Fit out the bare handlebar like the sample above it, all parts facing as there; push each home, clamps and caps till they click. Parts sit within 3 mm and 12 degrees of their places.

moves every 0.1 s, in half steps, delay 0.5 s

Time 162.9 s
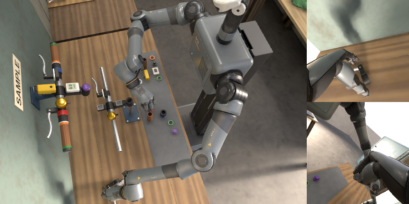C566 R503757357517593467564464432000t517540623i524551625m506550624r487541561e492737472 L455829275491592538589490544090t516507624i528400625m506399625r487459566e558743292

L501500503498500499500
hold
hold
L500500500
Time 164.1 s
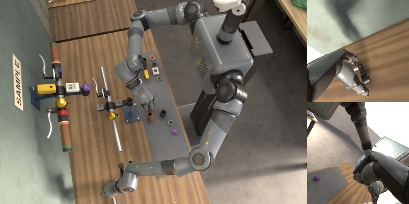C566 R503757357517593467564464432000t517540623i524551625m506550624r487541561e492737472 L455830276503598520589489544090t516507624i528400625m506399625r487459566e556740292

Lm500501500
Lt501498500i500501500m500503500
Lt501495500i500504500m500505500
Lm500505500
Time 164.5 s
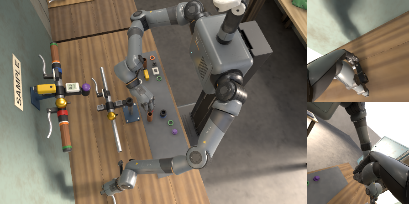C566 R503757357517593467564464432000t517540623i524551625m506550624r487541561e492737472 L455834277504599516589489543090t516507624i528400625m506399625r487459566e554743294

Lt500496499i500503499m500506500
Lt500496500i500503500m500506501
Lt500495500i500503500m500506501
Lt500494500i500505500m500506500
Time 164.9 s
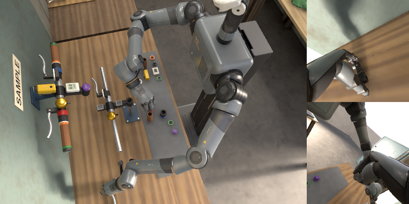C566 R503757357517593467564464432000t517540623i524551625m506550624r487541561e492737472 L455834277504599515589490544089t517505624i528401625m506399624r487459566e554743295

Lm500505500
Lt499500500i500499500m500505500
Lt500495500i500501500m500502500
Lt500488501i500504501m500504500r500500498
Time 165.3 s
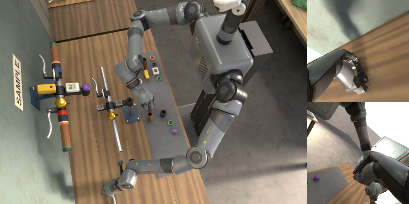C566 R503757357517593467564464432000t517540623i524551625m506550624r487541561e492737472 L455834277504599515589489544078t517500623i528406625m506405624r487459566e554743294

Lt501481500i499508501m500507500r500500497
Lt501482500i499508501m500508500
L500496500t501483499i499509500m500510499r500500497
L500488500r500500497
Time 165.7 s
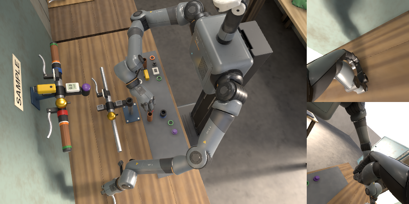C566 R503757357517593467564464432000t517540623i524551625m506550624r487541561e492737472 L455834277504599515589489544073t517498623i528407625m506408624r487459566e554743294

L498478499
L498470499r500500497
L499468502
L502474501
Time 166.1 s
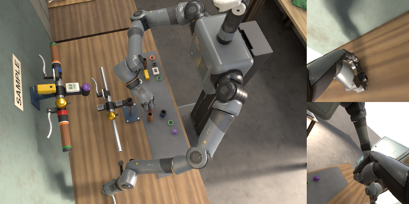C566 R503757357517593467564464432000t517540623i524551625m506550624r487541561e492737472 L455834277504599516589489544070t517495624i528408625m506408625r487459564e554743294

L500486500t501482500m500508500r500499498
L500496500
hold
Lr500499498
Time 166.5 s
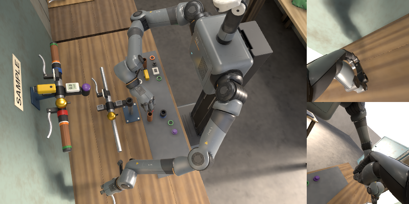C566 R503757356518593467564464432000t517540623i524551625m506550624r487541561e492737472 L455829277504599516589489544070t517495624i528409625m506409624r487459560e555741293

R502502501m500500499 L502498501
R504510505502502501500t500495501i500505501m500507501r500499502 L504492505500502500500
R509520508506504501500t500483501i502518501m500520501r500499504 L507482511501504498500t502483499r500499500
R517538514510508503500t500475501i502526501m500528501r500499505 L514466524504508498500
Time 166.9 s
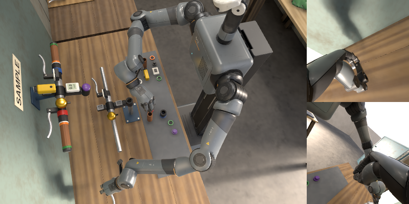C566 R503757357518593467564464432000t517540623i524551625m506550624r487541561e492737472 L455827277505599516589489544070t517495624i528409625m506409625r487458558e556739291

R525558521514510503500t500479500i502521499m500523500r500500504 L519450536505514498500
R531574527516514504500i501514499 L524436551504516500500e533456470
R534586529519516506500 L525426560501516503500e539452472
R536588530519514506500 L525424565496514507500e542458475
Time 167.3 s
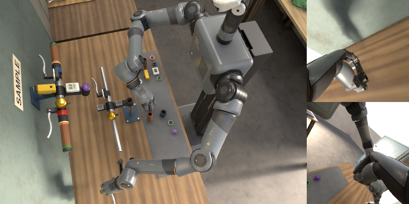C566 R503758357517593468564465431000t517538623i524553625m506553624r487541562e493738472 L455826278505599516590489543070t517495624i528409625m506409625r486458556e557739291

R535590531517514507500 L520426566492512509500e536464481
R535590531515516506500 L513436562491512511500
R535590531515514506500 L505446556492510509500
R535590531513514505500 L502464540495506504500
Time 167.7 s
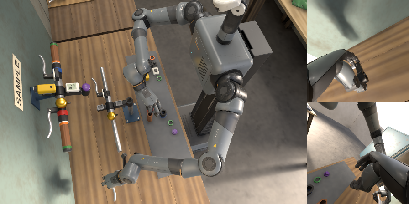C566 R508773362512597478558475422047t517515624i526578625m506579625r487541566e495739477 L460814287507598518594488533070t517495624i528408625m506409625r486457556e563732286

R533588530510514506500 L498480524498504503500
R531580527510512506500 L499492511
R527566522509510505500 L500496504
R516546516504508505500
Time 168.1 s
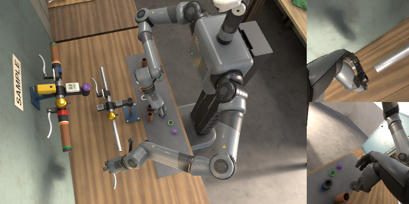C566 R516793369505599490549488414049t517514624i527580625m506579625r487541566e499744482 L463799301500599511597497525070t517495624i528408625m506409625r486457556e571724282

R510528510
R504512505502502501500
R501504503
hold
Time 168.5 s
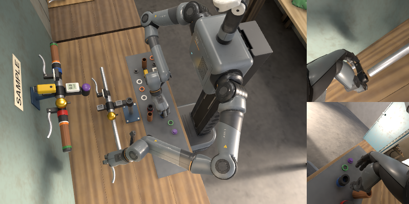C566 R523812376501600498541498409049t517514624i527580625m506579625r487541566e506752486 L463795305498600509597499523070t517495624i528408625m506409625r486457556e572723281

Lt501484500
hold
hold
L501500503
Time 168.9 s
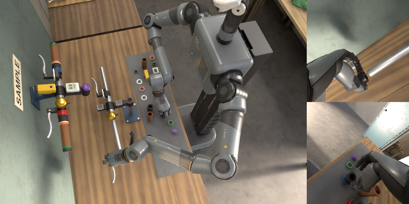C566 R525817378499600500538500408049t517514624i527580625m506579625r487541566e510756487 L463795305499600509597499523070t517495624i528408625m506409625r486457556e572723281

R500500500 L500500504499498502500
L500500509498496503500
L500500512496496502500
L500500512496498502500
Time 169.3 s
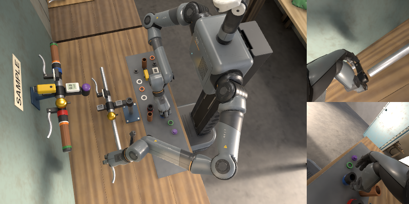C566 R525817378499600500538500408049t517514624i527580625m506579625r487541566e510756487 L463795305499600510597499523070t517495624i528409625m506409625r486457556e572723281

L499500511
L496500511
L496500511
L499500511
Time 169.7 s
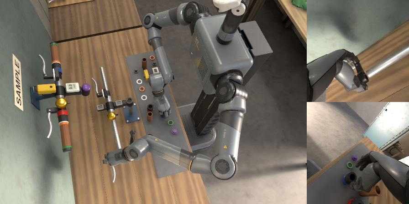C566 R525817378499600500538500408049t517514624i527580625m506579625r487541566e510756487 L463795307497600508597501525070t517495624i528409625m506409625r486457556e572724281

L498498512
L498498512
L499498511
L499500511
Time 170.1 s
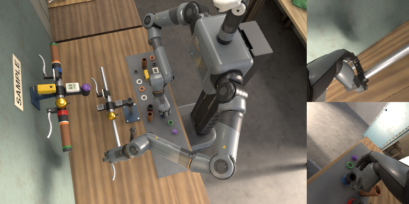C566 R525817378499600500538500408049t517514624i527580625m506579625r487541566e510756487 L462795309496600507597502525070t517495624i528409625m506409625r486457556e571725282

L498500512
L498500512
L499498511
L500498509
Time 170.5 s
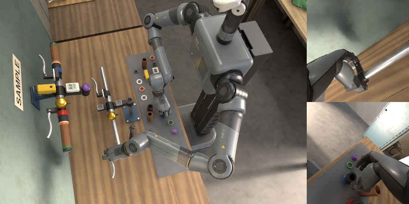C566 R525817378499600500538500408049t517514624i527580625m506579625r487541566e510756487 L462795311496600507597502525070t517495624i528409625m506409625r486457557e570726282

L500500509
hold
hold
hold
